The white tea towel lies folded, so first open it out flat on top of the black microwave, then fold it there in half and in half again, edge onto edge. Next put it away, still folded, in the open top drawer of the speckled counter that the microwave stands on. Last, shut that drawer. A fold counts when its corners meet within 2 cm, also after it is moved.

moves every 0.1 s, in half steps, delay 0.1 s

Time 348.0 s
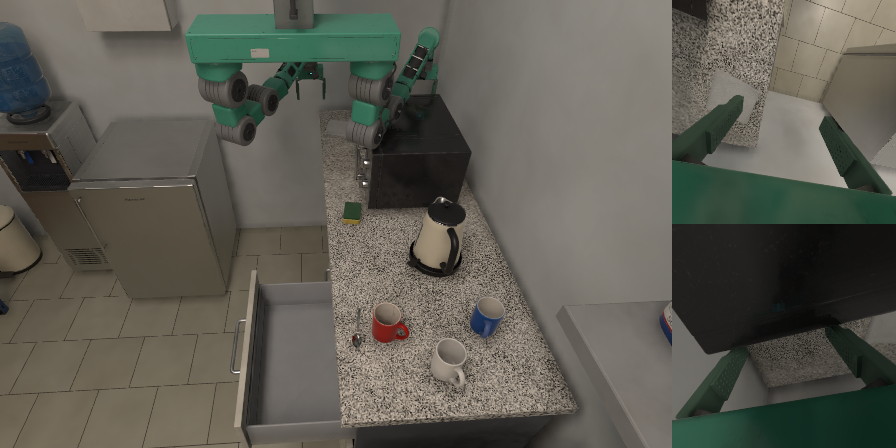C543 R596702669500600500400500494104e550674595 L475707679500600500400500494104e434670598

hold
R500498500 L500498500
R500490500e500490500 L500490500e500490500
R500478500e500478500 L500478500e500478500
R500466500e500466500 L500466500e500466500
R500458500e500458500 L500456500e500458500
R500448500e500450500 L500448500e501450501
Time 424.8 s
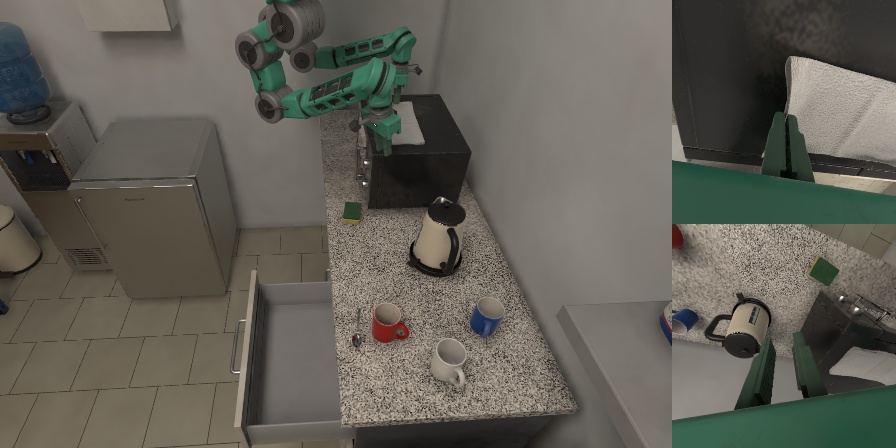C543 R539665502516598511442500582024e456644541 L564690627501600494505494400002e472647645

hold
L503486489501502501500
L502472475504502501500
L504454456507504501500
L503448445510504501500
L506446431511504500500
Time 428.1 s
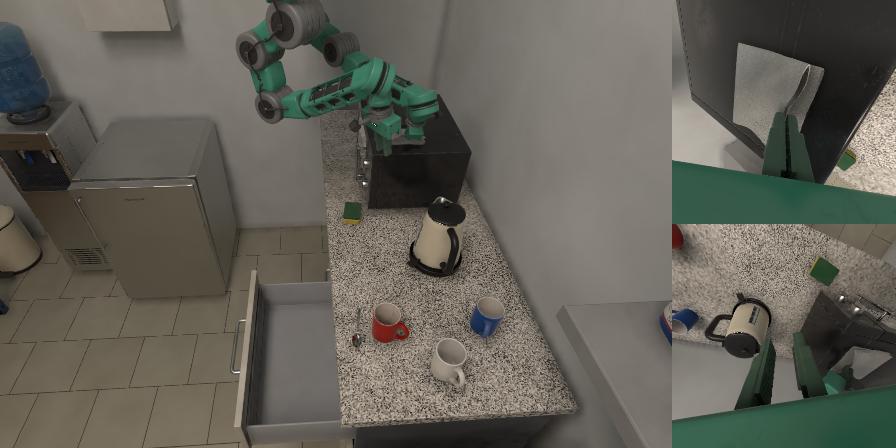C543 R539665502516598511442500582024e456644541 L568690568498581559502559419002e507625602

L500508497
L500502500500500500500
hold
hold
hold
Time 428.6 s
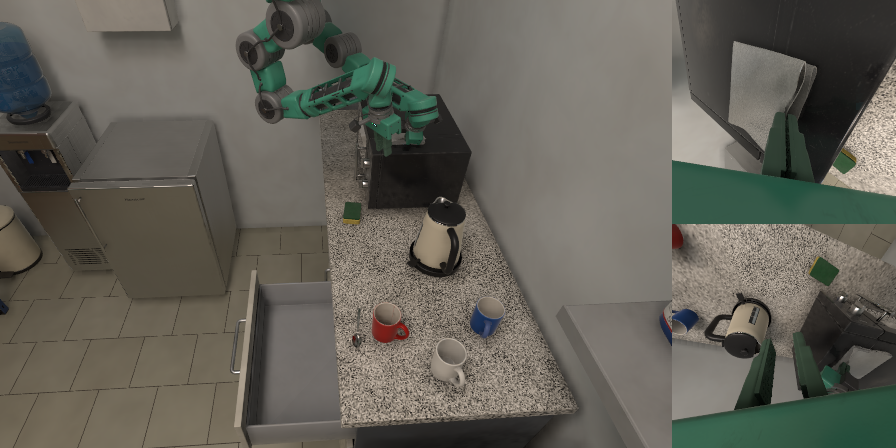C543 R539665502516598511442500582024e456644541 L568692567498580560502560420002e508624600

L500500500500500500522
hold
hold
hold
hold
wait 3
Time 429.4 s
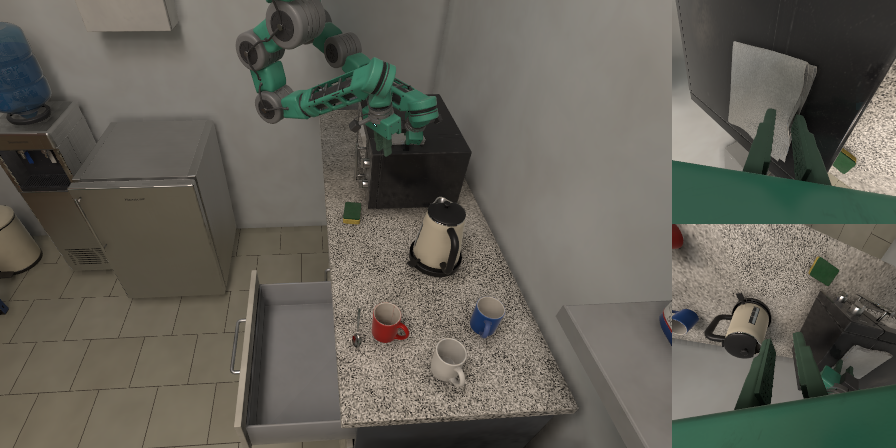C543 R539665502516598511442500582024e456644541 L568692568498580560502561420024e508624600

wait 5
L501490493
L501474482
L501454484
L499442501
L499440530497500500500
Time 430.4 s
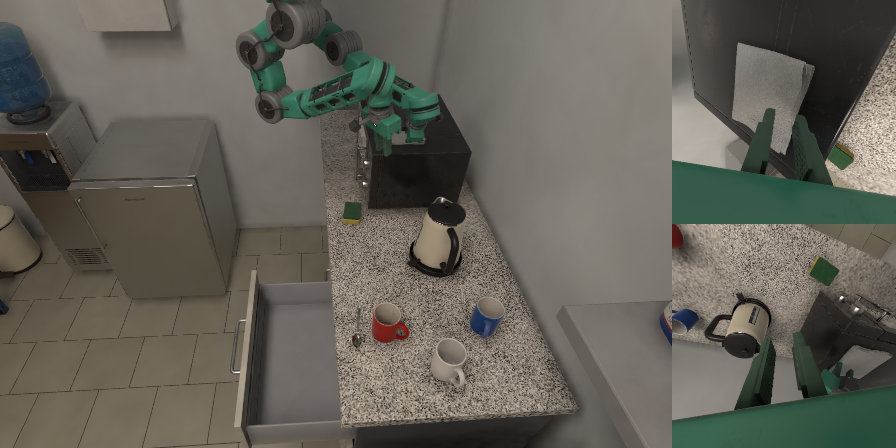C543 R539665502516598511442500582024e456644541 L568687565498580560502560420024e509621598

L502446552492500500500
L504462559480500500500
L504478554470500499500
L505488544465500499500
L506492540462500499500
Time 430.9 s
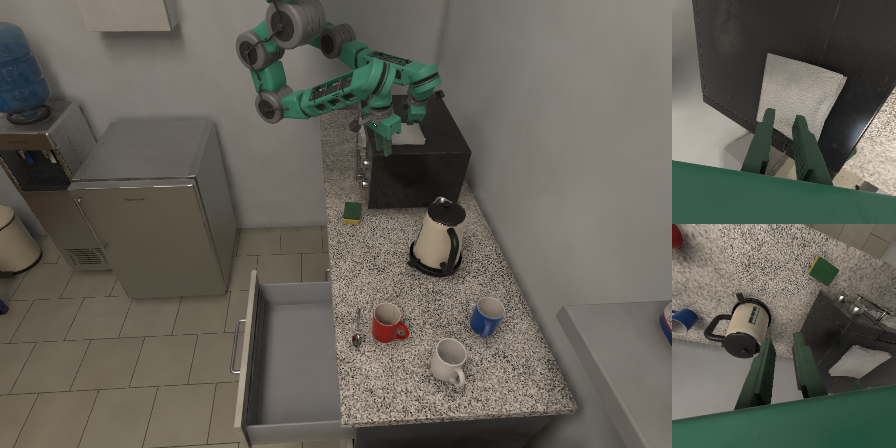C543 R539665502516598512442500582024e456644541 L568676576499587550501550413024e503621611

L508494541459500499500
L506496542459500499500
L506494540459500499500
L506494537462500499500
L506494531467498499500
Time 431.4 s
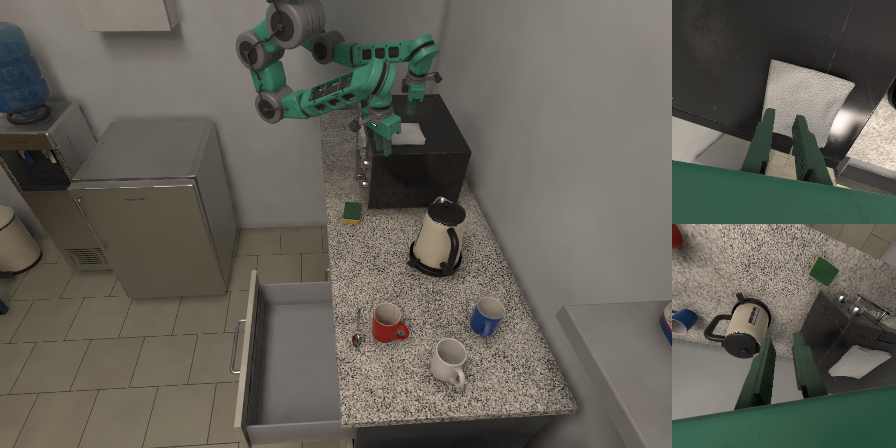C543 R539665502516598512442500582024e456644541 L570675585500598518501518402024e495632627

L505496524476498499500
L503496514486500500500
hold
hold
hold
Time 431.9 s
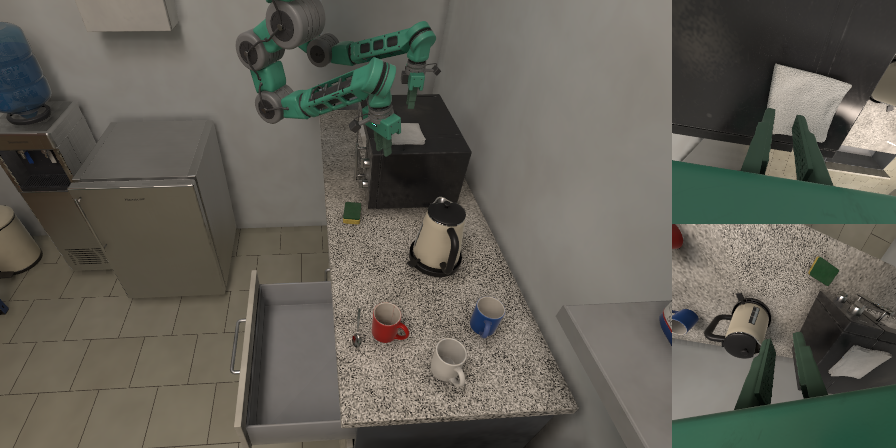C543 R539665502516598511442500582024e456644541 L571673591500600500502500400024e491637634

L494518494500498500518
L487540490
L479562488500498500500
L479568488
L483564492499498499500
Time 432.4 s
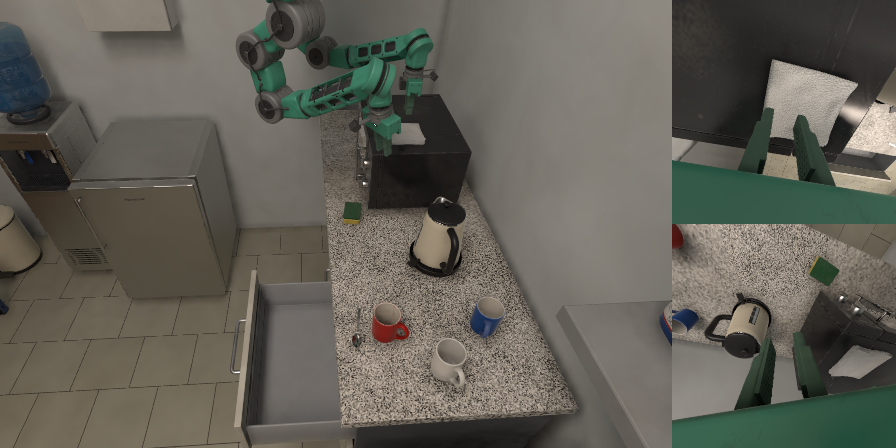C543 R539665502516598511442500582024e456644541 L569680589500600500503500400031e489640634

L490556493
L496546499
L500538500
L501524501
hold
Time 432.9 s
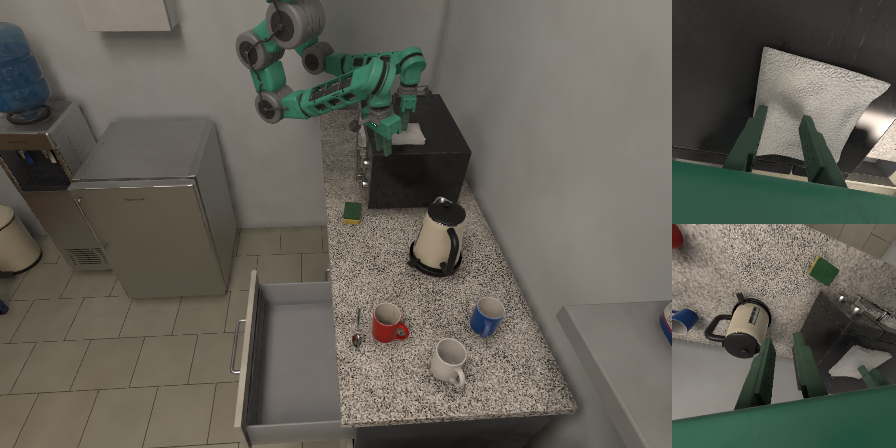C543 R539665502516598511442500582024e456644541 L566693588500600500504500400042e486645636

hold
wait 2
L499504499
L500506500
L500508500
L500508500
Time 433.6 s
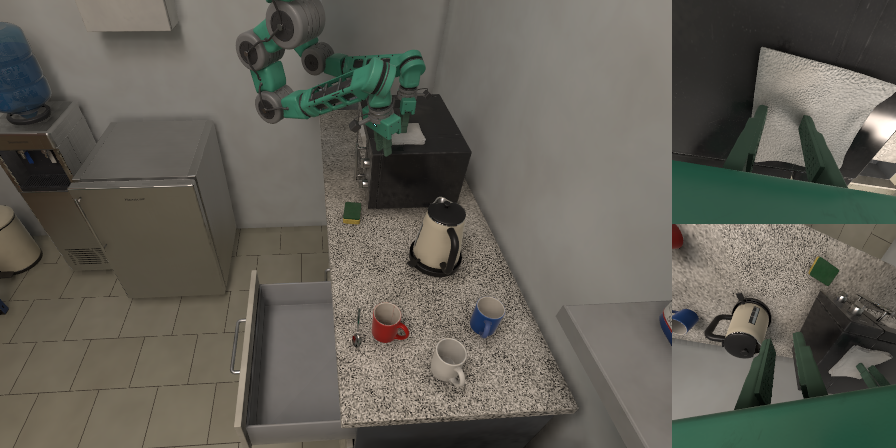C543 R539665502516598511442500582024e456644541 L566695588500600500504500400042e486646636

hold
L499508501
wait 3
L499508501500500500490
L499506501500500500490
L497506500500500500490
hold
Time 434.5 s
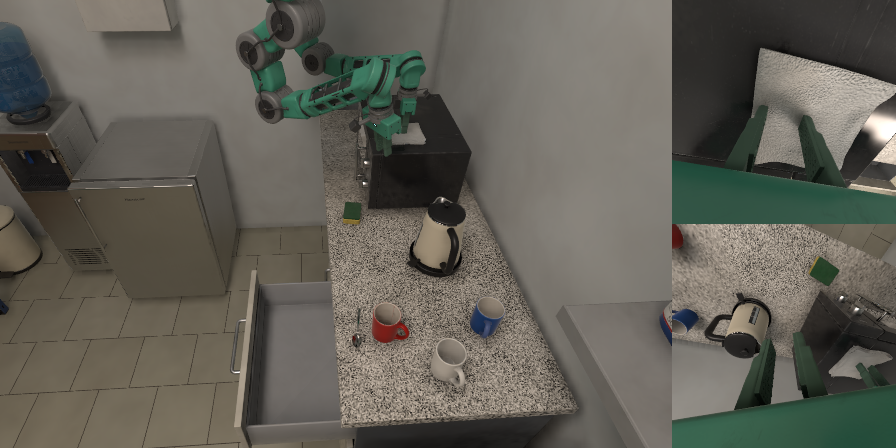C543 R539665502516598511442500582024e456644541 L567695588501600500504500400039e486646636

L499506499500500500490
L500504500500500500490
L500504500500500500490
L500504500499500501490
L500504500500500500491
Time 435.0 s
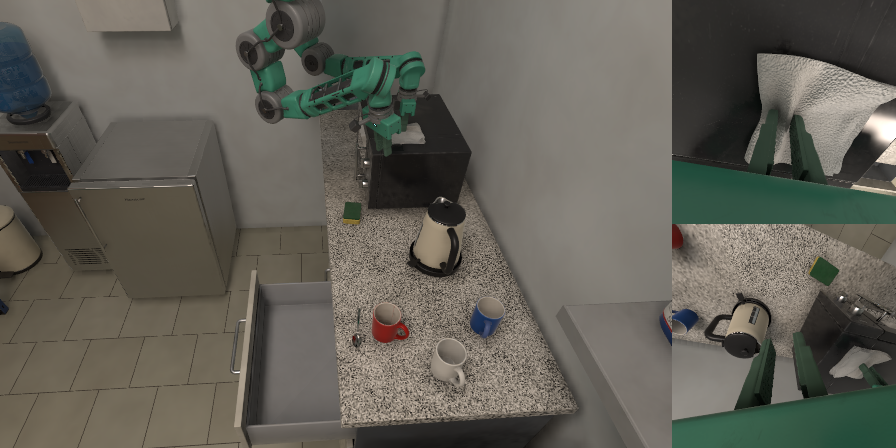C543 R539665502516598511442500582024e456644541 L566696588500600501504501400014e486646636

L500504500500500500494
L500504500
L500504500
L499506501
L499506501
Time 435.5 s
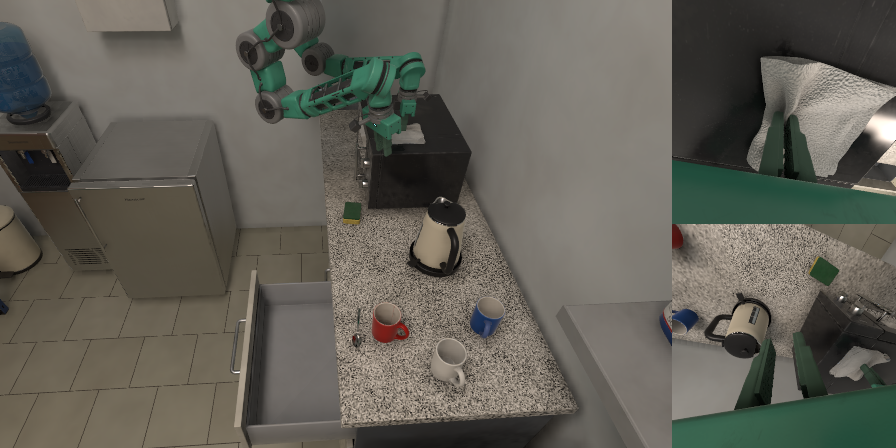C543 R539665502516598511442500582024e456644541 L567697588500600500504500400005e486646636

hold
hold
L499508501500500500490
hold
hold
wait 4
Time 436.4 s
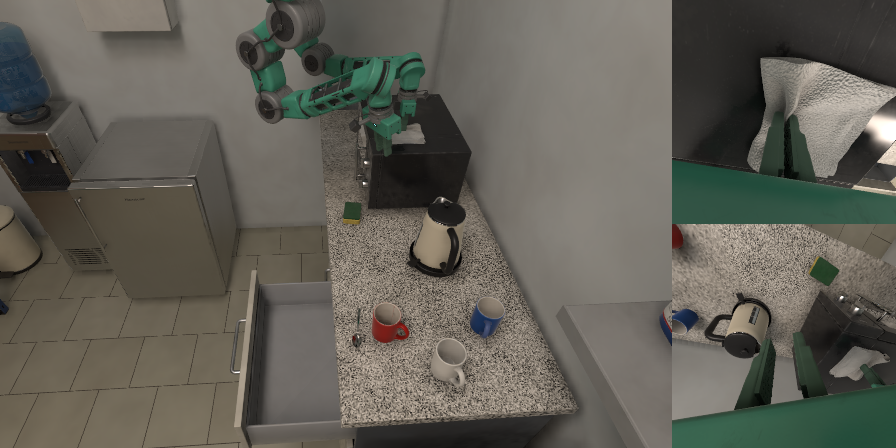C543 R539665502516598511442500582024e456644541 L567697588501600500504500400004e486646636

hold
L497490500
L497474497
L499464496
L501464496
L500478497
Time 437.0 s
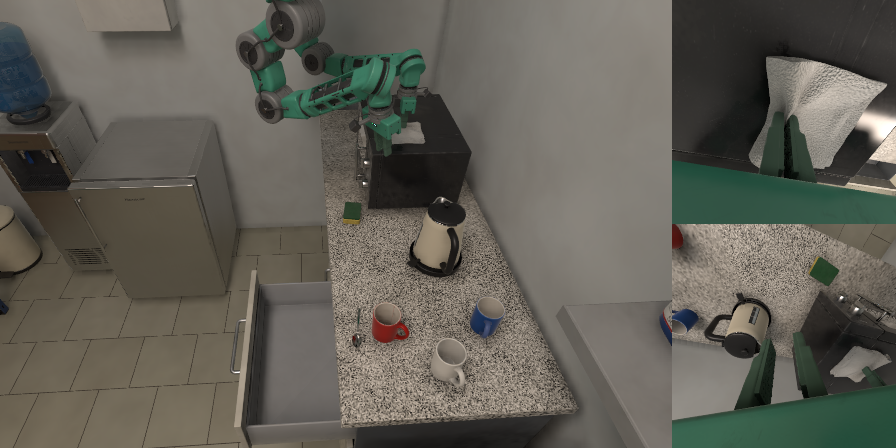C543 R539665502516598511442500582024e456644541 L566693587501600500504500400004e486645635

hold
hold
hold
R500496517500500500485 L500484497
R500492537 L501466496
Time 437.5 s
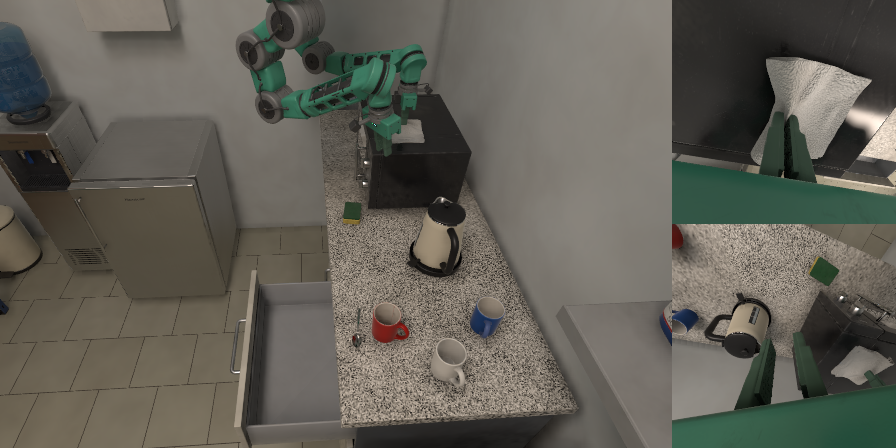C543 R539665502516598511442500582024e456644541 L566690587500600500504500400004e487644635

R499488561 L506444491
R500486575 L508432489
R500484586 L518422490
R500482589 L530420493500498503500
R500484586 L535426495500496503500
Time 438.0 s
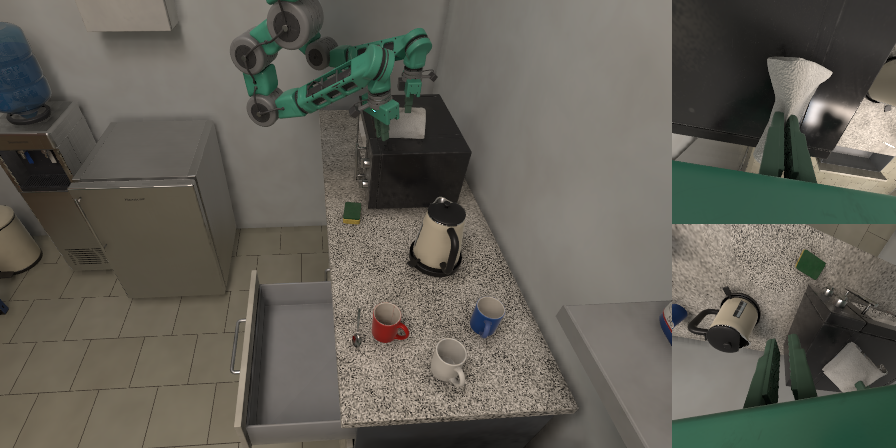C543 R539662519516598511442501582009e450644537 L569675585501600500504500400004e490639633

R500484578 L535436495500496500500
R498488562 L528452497
R499490547 L521464498500498500500
R500496525 L511480497
Le503490500
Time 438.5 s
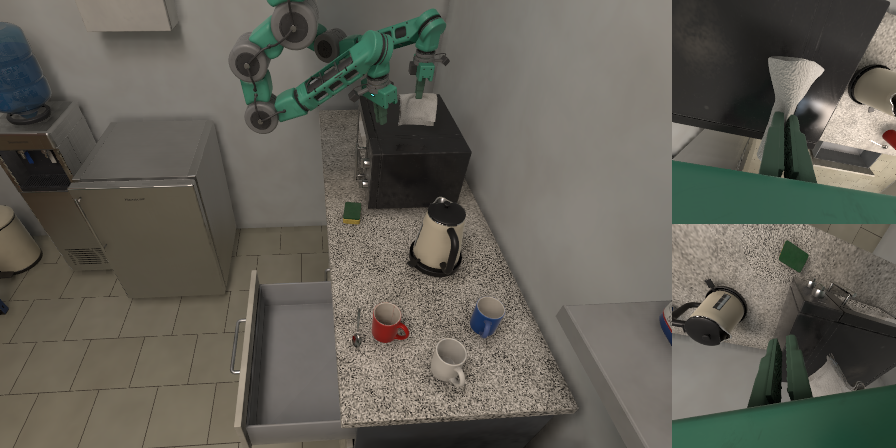C543 R539659534516598511442501582008e448646529 L576662584500600500507500400004e498630629

L500500500
hold
hold
hold
hold
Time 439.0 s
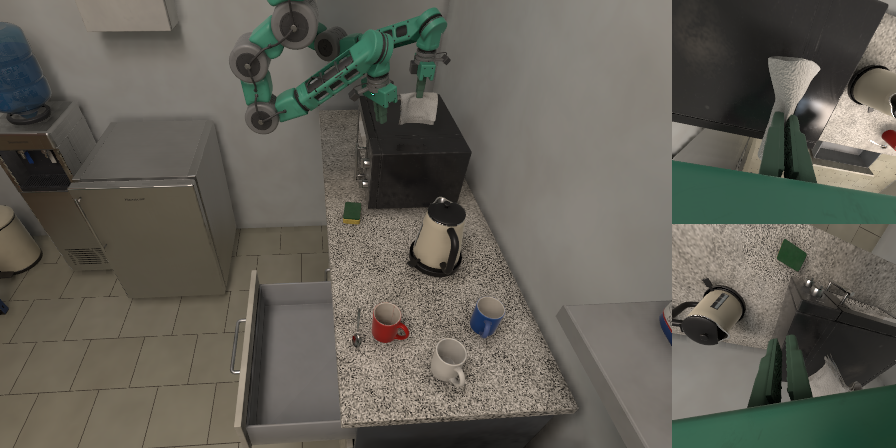C543 R540659535516598511442500582008e448646528 L576662584500600500507500400004e499629629

hold
hold
hold
hold
hold
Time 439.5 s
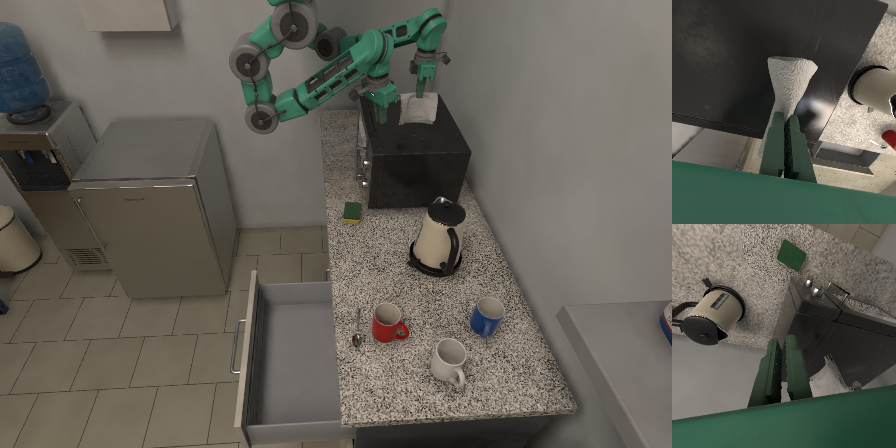C543 R539659535516598511442500582008e448646528 L576662584500600500507500400004e499629629

hold
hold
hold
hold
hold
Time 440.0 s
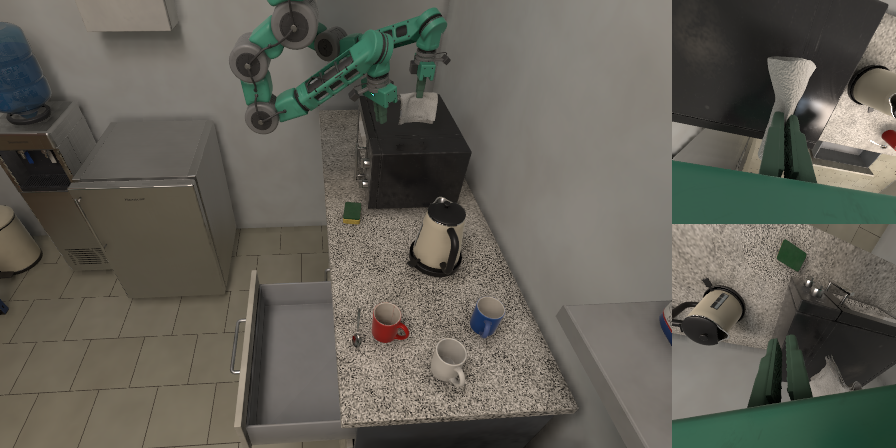C543 R539659535516598511442500582008e448646528 L576662584500600500507500400004e499629629

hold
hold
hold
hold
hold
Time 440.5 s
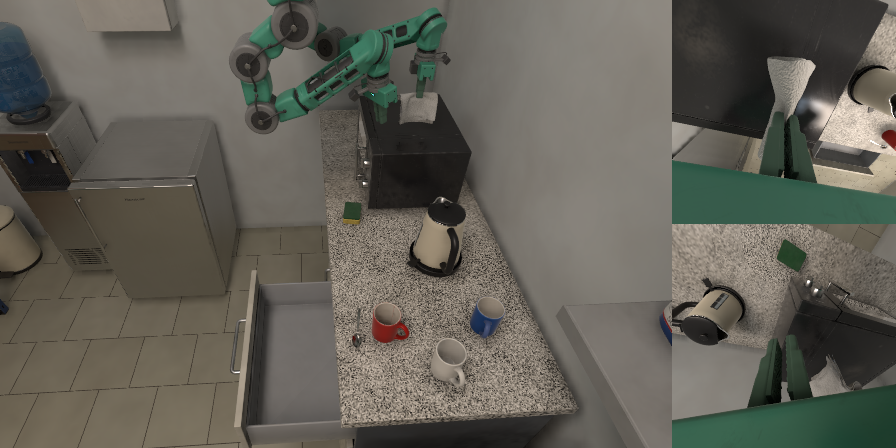C543 R539659535516598511442500582008e448646528 L576662584500600500507500400004e499629629

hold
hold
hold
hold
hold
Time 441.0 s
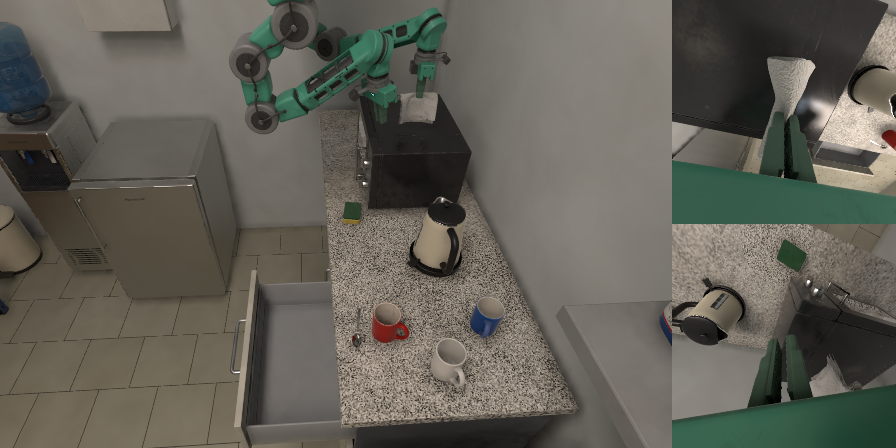C543 R539659535516598511442500582008e448646528 L576662584500600500507500400004e499629629

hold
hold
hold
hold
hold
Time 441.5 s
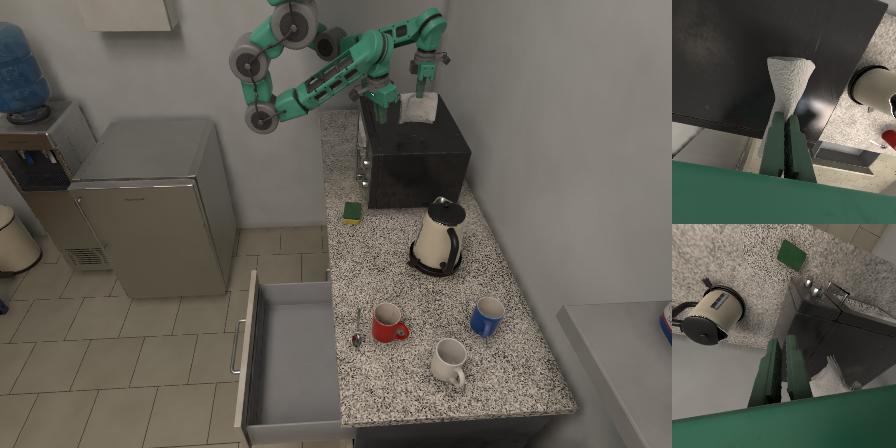C543 R539659535516598511442500582008e448646528 L576662584500600500507500400004e499629629

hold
B499499500
B497496500
B494492500
B490487500
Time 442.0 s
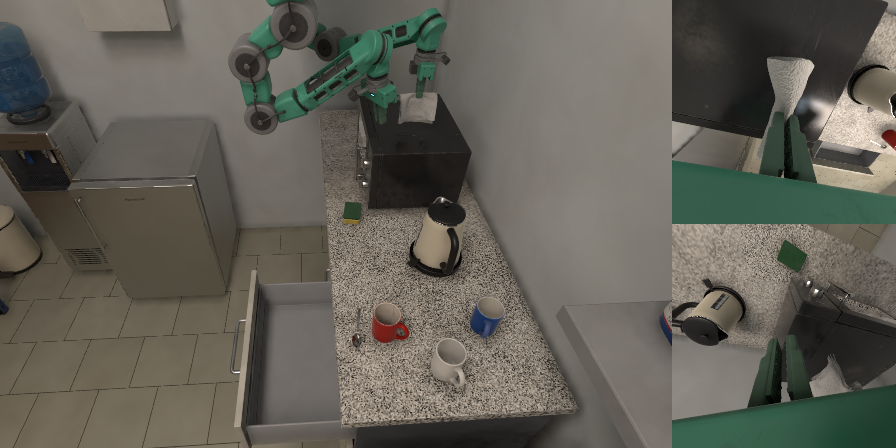C543 R539659534516598511442500582008e448646528 L575662583500600500507500400004e498629628

B486482500
B483477500
B480473500
B476469500
B473465500
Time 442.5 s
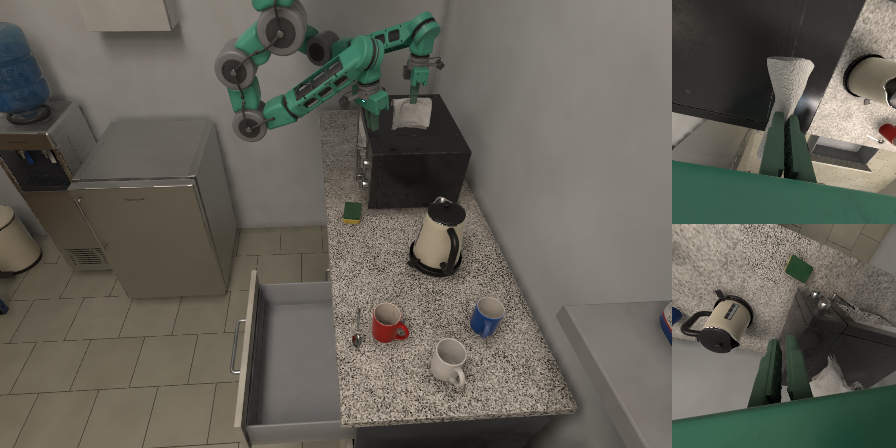C543 R531659522516598511442500582008e441646517 L568662571500600500507500400004e491629617

B471461501
B469458501
B466455500
L499500499 B463452500
B461450500
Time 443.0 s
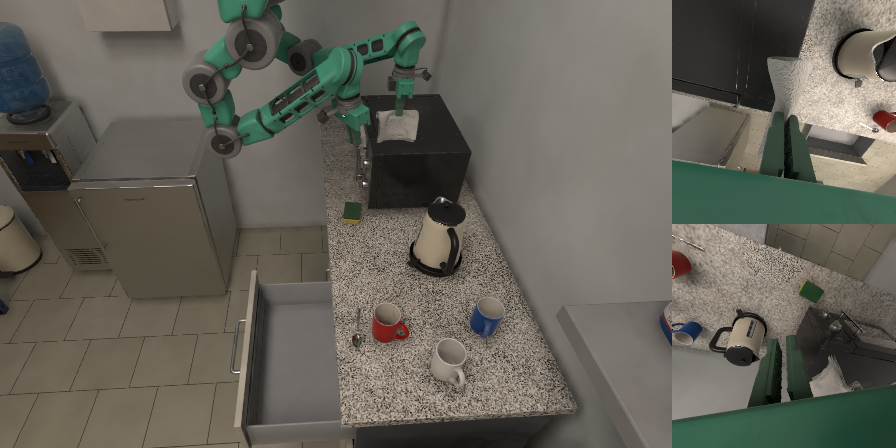C543 R516659499516598511442500582008e426646495 L552662548499600500507500400004e477629596

B460447500
B458444500
B457443500
B455442501
B454440501
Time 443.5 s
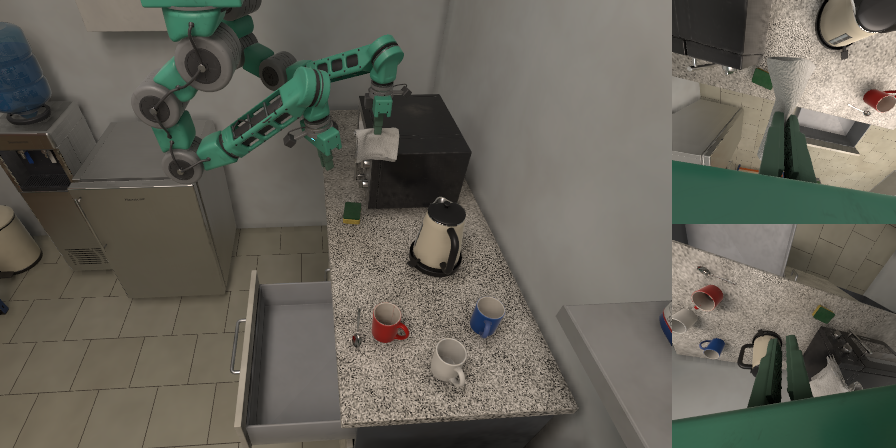C543 R496659469516598511442500582008e407646466 L533662518500600500507500400004e457629566

B454440500
B454438500
B454439500
B454440500
B454440500
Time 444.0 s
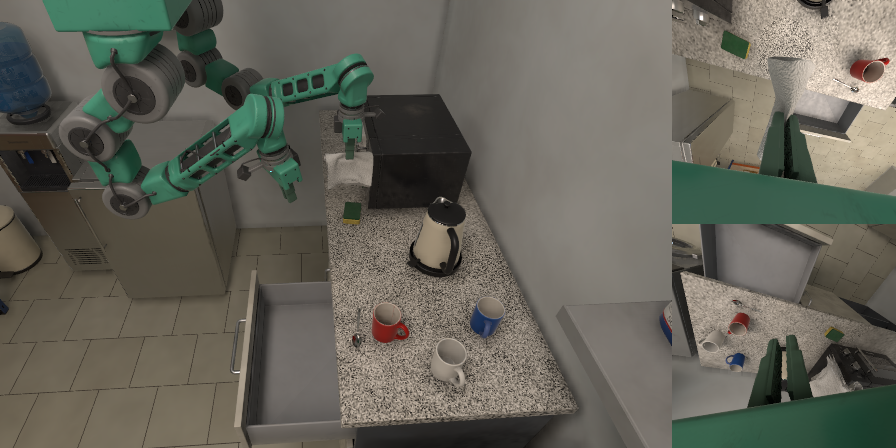C543 R474659436516598511442500582008e385646432 L510662485500600500507500400004e435629532

B455441501
B456442501
B458444500
B459446500
B461449500
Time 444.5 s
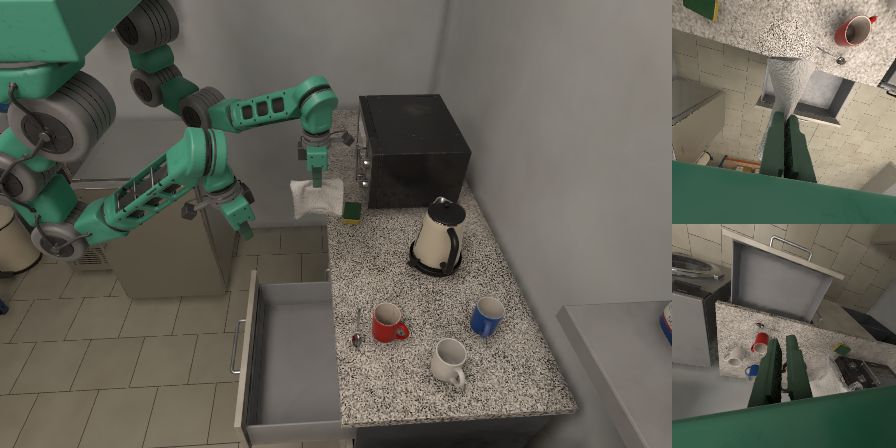C543 R453659404516598511442500581008e363646400 L489662453500600500507500400004e414629500

B463451500
B466455500
B468457500
B471461500
B473464500
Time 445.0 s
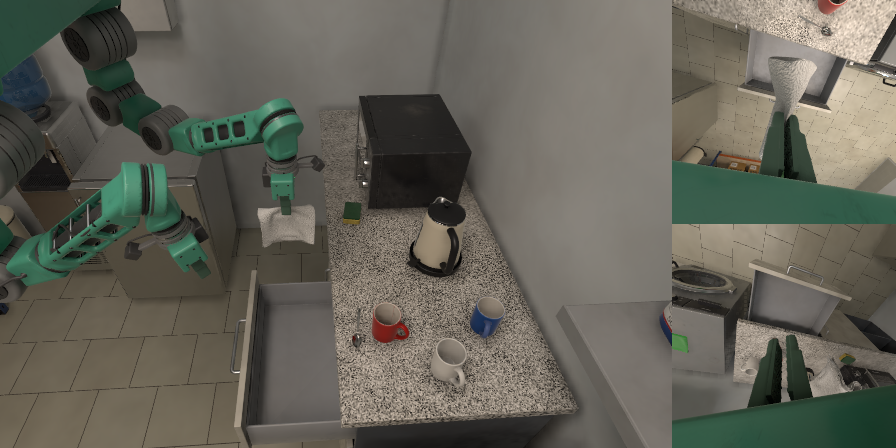C543 R436659378516598512442500581008e346646373 L472662427500600500507500400004e396629474

B476469501
B479473501
B482477500
B486482500
B490486500
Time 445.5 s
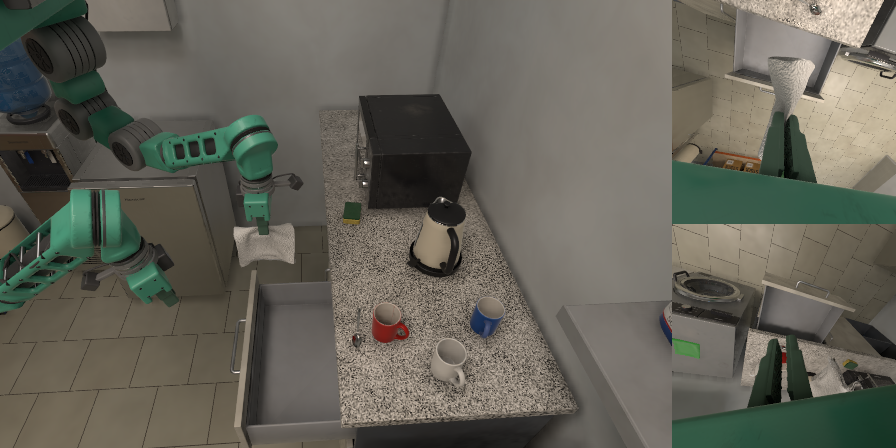C543 R426659362516598511442500581008e335646356 L462662411500600500507500400004e385629457

B493491500
B496495500
hold
hold
hold
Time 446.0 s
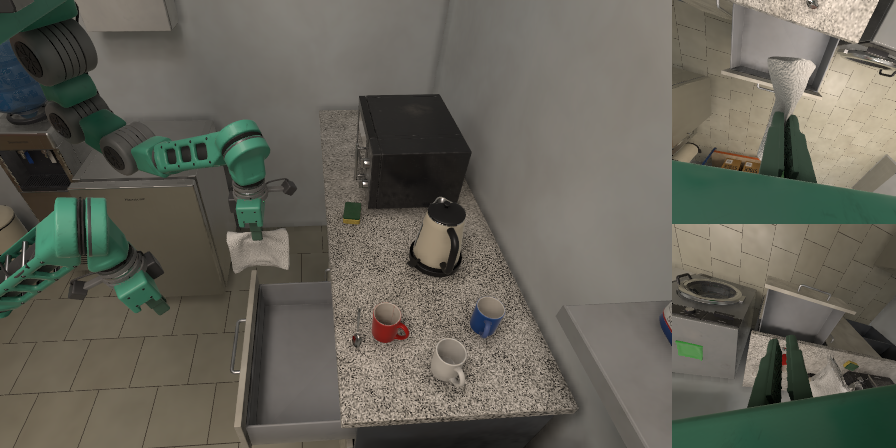C543 R423659359516598511442500581008e332646352 L460662408500600500507500400004e382629452

hold
hold
hold
R500502500 L500502500
R500508500e500508500 L500508500e500508500
R500518500e500518500 L500518500e500518500
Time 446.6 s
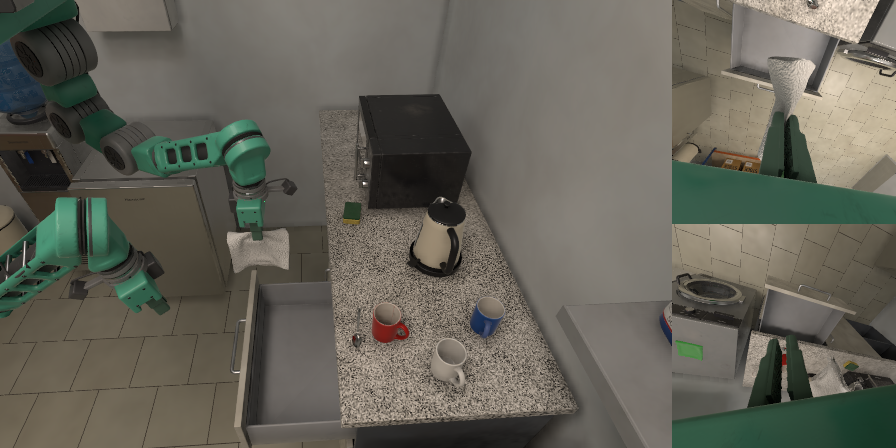C543 R423659359516598511442500581008e332646352 L460662408500600500507500400004e382629452

R500526500e500528500 L500526500e500528500
R500534500e500536500 L500534500e500536500
R500542500e500542500 L500542500e500542500
R500552500e497550500 L500552500e500548500
R500558500e497554500 L500558500e499554501
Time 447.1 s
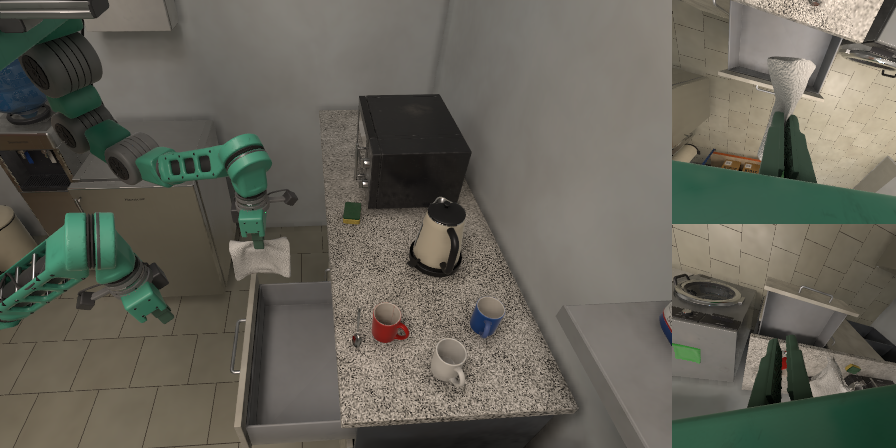C543 R423667359516598511442500581008e332653352 L460670408500600500507500400004e382636452

R500556500e499554499 L500556500e500554500
R500552500e500552500 L500552500e500552500
R500550500e500552500 L500550500e500550500
R500552500e500552500 L500552500e500552500
R500550500e500550500 L500550500e500550500
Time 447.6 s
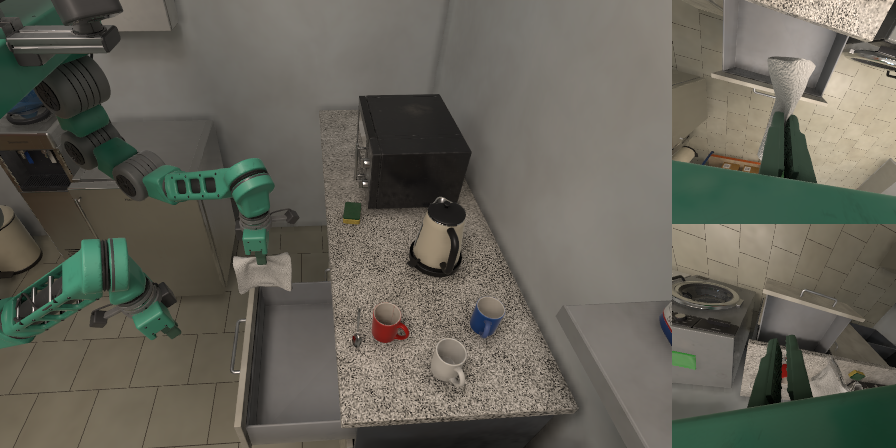C543 R423681359516598512442500581008e332666352 L460684408499600500507500400004e382649452

R500548500e500548500 L500548500e500550500
R500548500e500548500 L500548500e500548500
R500550500e500550500 L500552500e500550500
R500552500e500552500 L500552500e500550500
R500552500e500552500 L500552500e500552500
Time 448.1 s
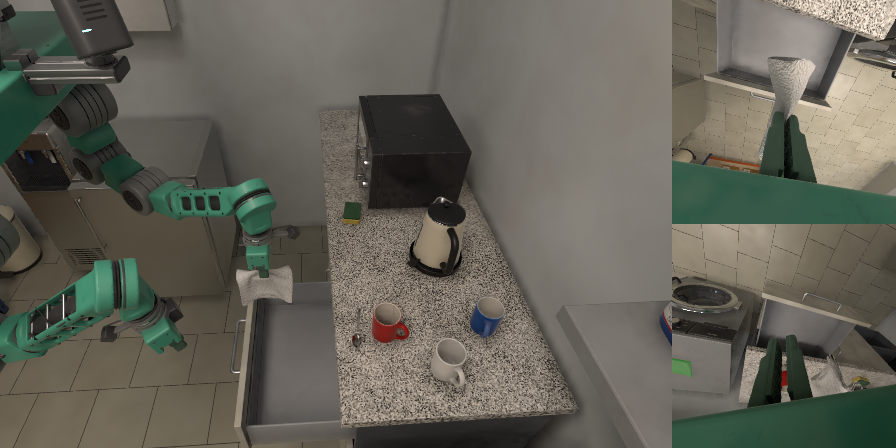C543 R423693359516598511442500581008e332678352 L460696408500600500507500400004e382661452

R500548500e500550500 L500548500e500550500
R500548500e500548500 L500548500e500548500
R500550500e500548500 L500548500e500548500
R500552500e500550500 L500550500e500550500
R500550500e500550500 L500548500e500550500
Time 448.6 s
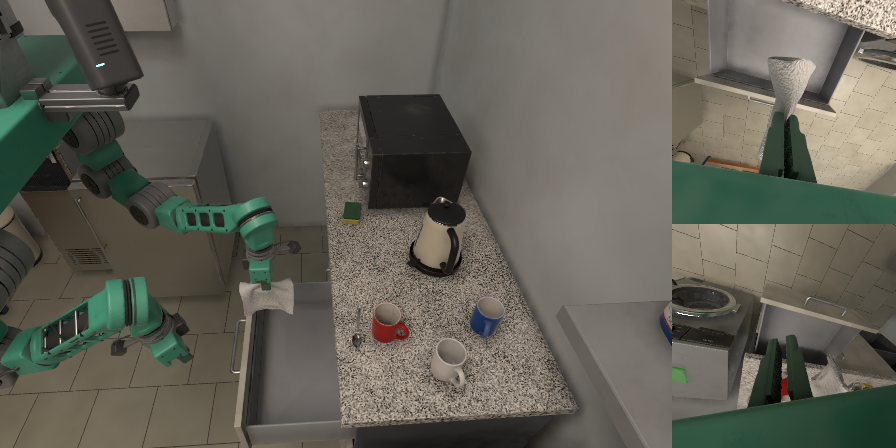C543 R423705359516598511442500581008e332690352 L460708408499600500507500400004e382673452

R500548500e500550500 L500548500e500550500
R500546500e500548500 L500548500e500548500
R500548500e500548500 L500548500e500548500
R500548500e500548500 L500550500e500548500
R500548500e500548500 L500548500e500548500
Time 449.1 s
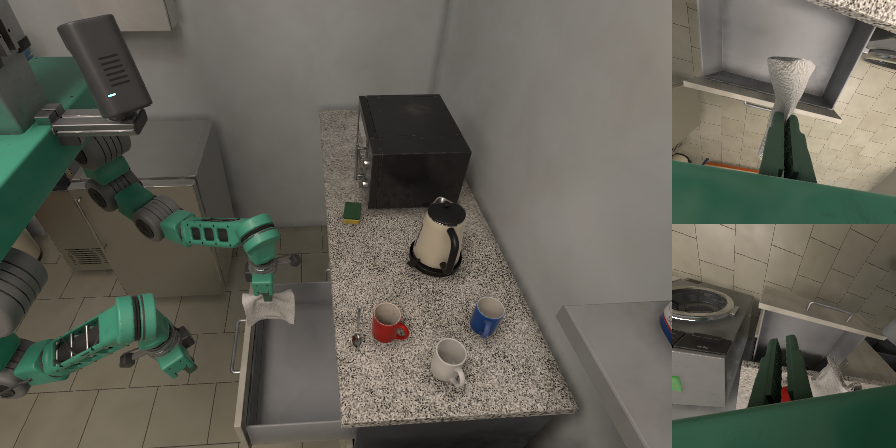C543 R423717359516598511442500581008e332702352 L460720408500600500507500400004e382685452

R500546500e500546500 L500546500e500546500
R500544500e500544500 L500544500e500544500
R500544500e500544500 L500544500e500544500
R500542500e500544500 L500542500e500544500
R500538500e500542500 L500538500e501540499
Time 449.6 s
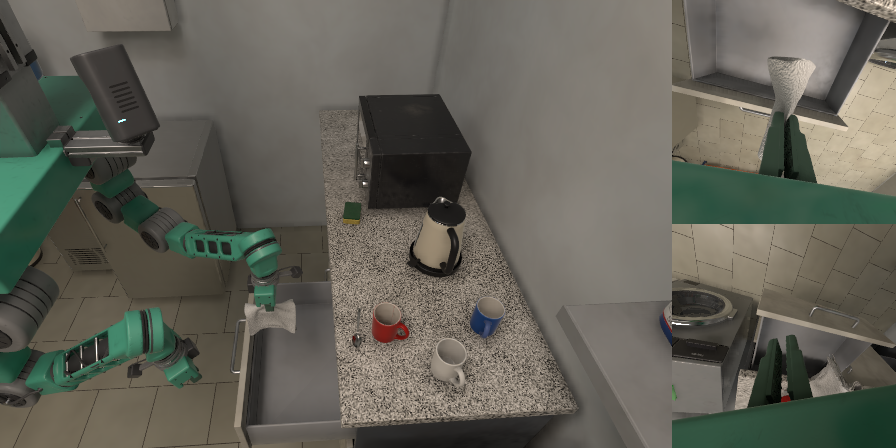C543 R423728359516598511442500581008e332713352 L460731408500600500507500400004e382697452

R500530500e503536500 L500530500e503536500
R500522500e503526500 L500522500e503526500
R500512500e503514500 Le503514500
Re500504500
hold
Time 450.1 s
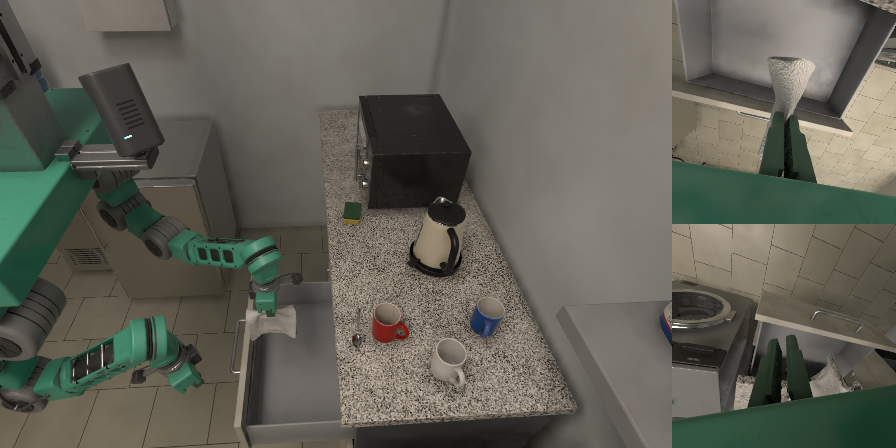C543 R423734359516598512442500581008e332720352 L460736408499600500507500400004e382704452

L500502500
hold
hold
R499508507 L515514496
R496514516500498500500 L531532488
R493524524e481504488 L548558482
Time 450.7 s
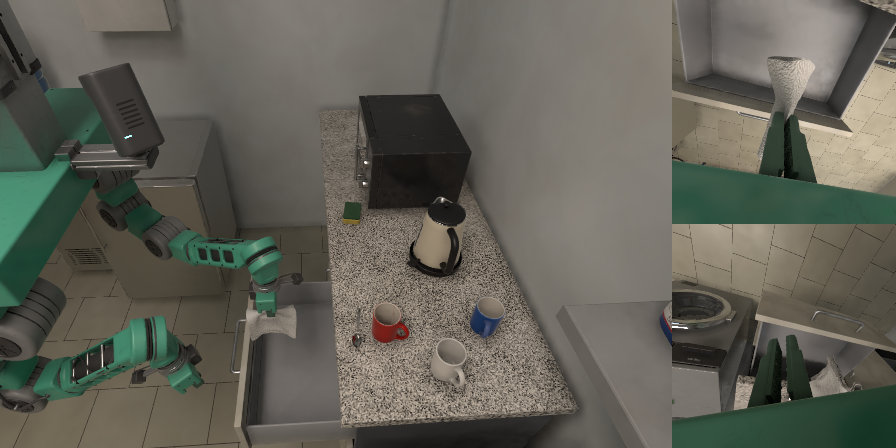C543 R423734359516598511442500581008e332721352 L460737408500600500507500400004e383704452

R491528530501496499500e476496482 L553576479
R486536537 L541600484
R484540543501496499500e474500472 L524614487e506528497
R484542545501494499500 L511620491
R482548547e475490462 L504626493
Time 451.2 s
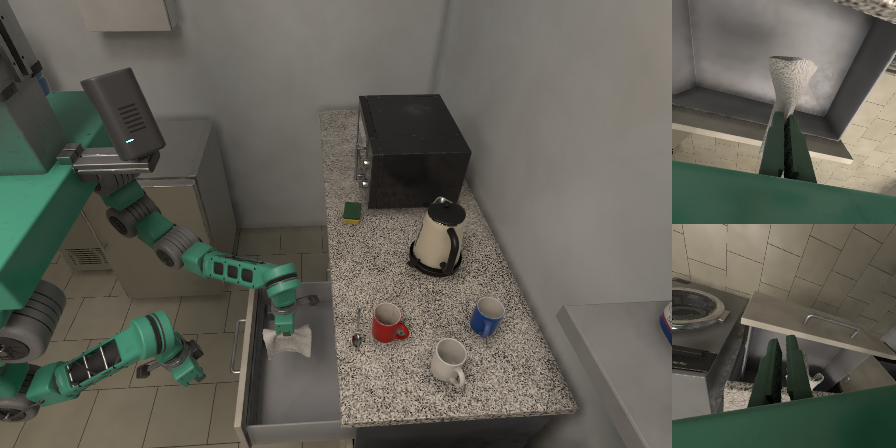C543 R421741367517598512440500580008e327722347 L470757404499600501507501400004e389710449

R484548548501494499500 L503626494
R484548548501494499500 L504624496
R487550548503494500500 L501614504
R488552547503494500500 L502602516
R491554544 L498586528
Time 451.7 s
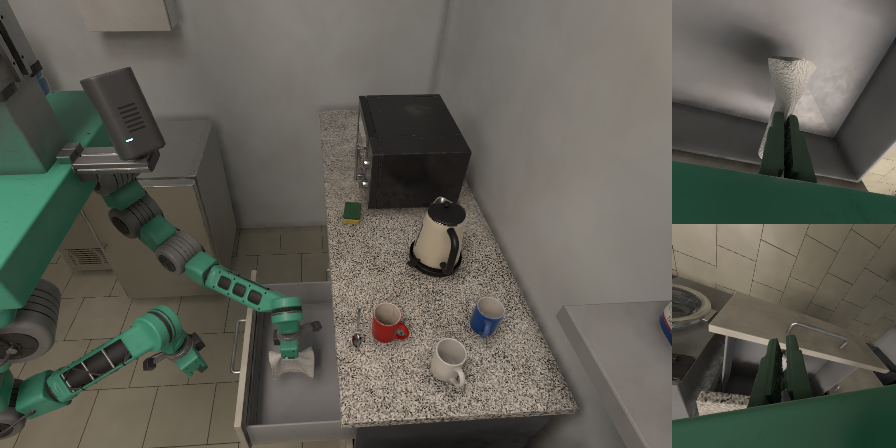C543 R417753379517598513436500577008e323721337 L471786403499600501507501400004e390716448

R492554543501494499500 L496572538
R495558540501494499500 L496564547
R499558538501494499500 L496558552
R499560535501496499500 L495552554
R502558535503496497500 L495544554
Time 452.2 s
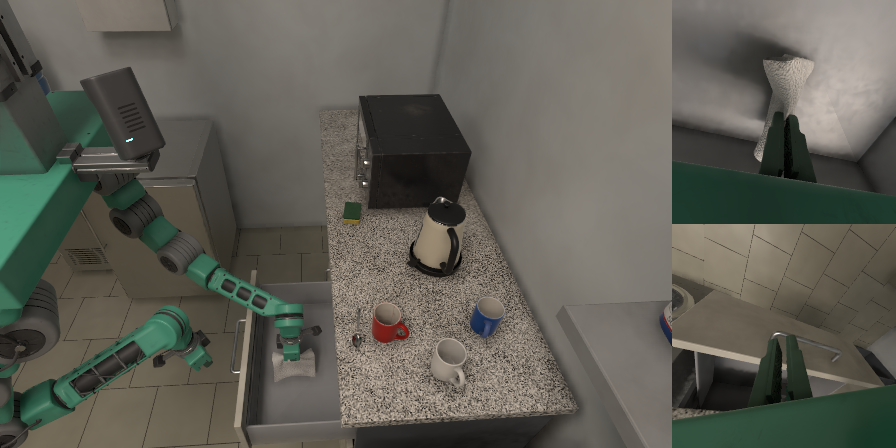C543 R416767389517597515433500574008e326723331 L471803412499600500507500400004e388720452

R502556530501496499500 L495536551
R502552527501496499500 L496530547
R502544524501496499500 L499532535
R500536520 L499536518
R503526514501498499500 L499540501
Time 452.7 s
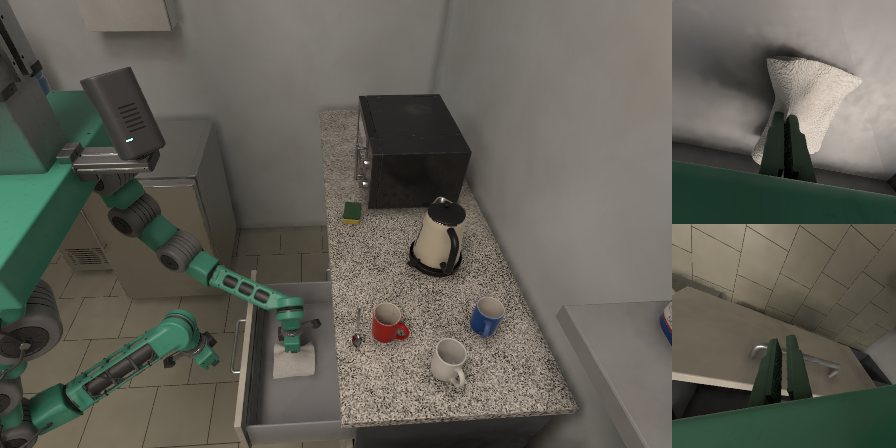C543 R416780396517597516430500572008e330725329 L470813424499600500507500400004e386723456

R502520510 L501534493
R500512506 L501522493
hold
hold
hold
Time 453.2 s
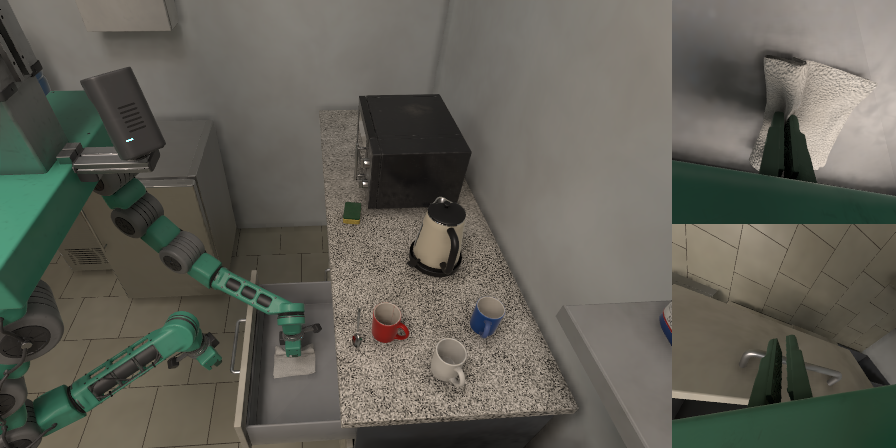C543 R417784398518597517429500571008e331726329 L470819423500600500507500400004e388723455

hold
L497504500500500500540
L497502500500500500540
L496502499500500500540
L496502499500500503540
L497502500500500503536
L501500501500500500500
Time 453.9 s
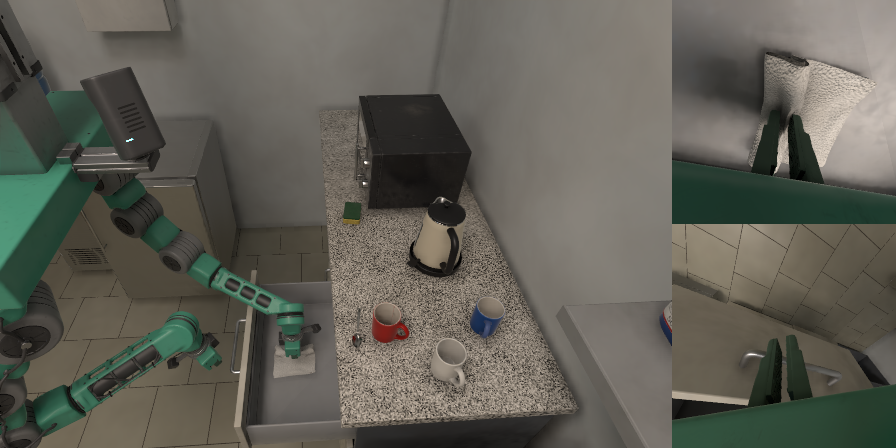C543 R416784398518597517430500571008e331726329 L470819423500600500507500400017e387723455

hold
hold
hold
hold
hold
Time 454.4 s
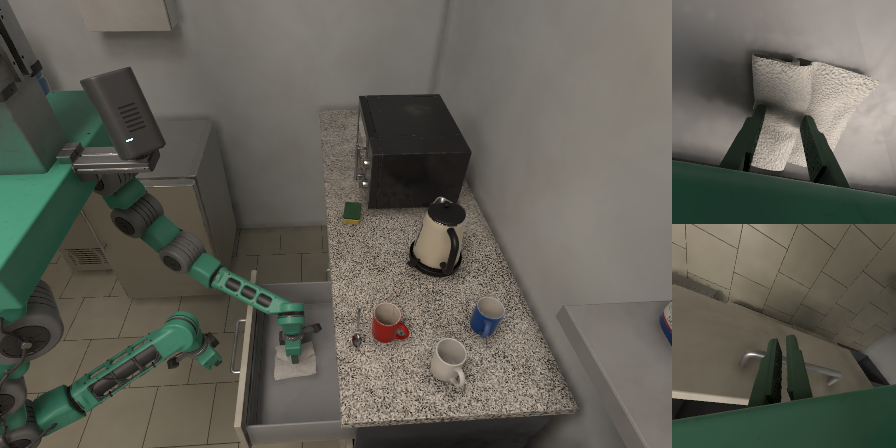C543 R417784398518597517430500571008e331726329 L471819423500600500507500400045e388723455

L496504501
hold
hold
L497504500
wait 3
L496502501500500500525
hold
L497504500
hold
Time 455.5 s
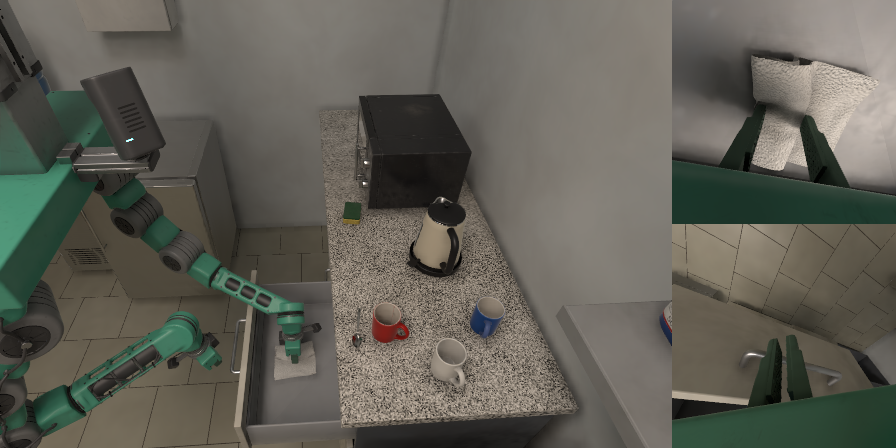C543 R416784398518597517429500571008e331726329 L470818423500600500507500400047e387723456

hold
L496506501
L493506502
hold
L493506502
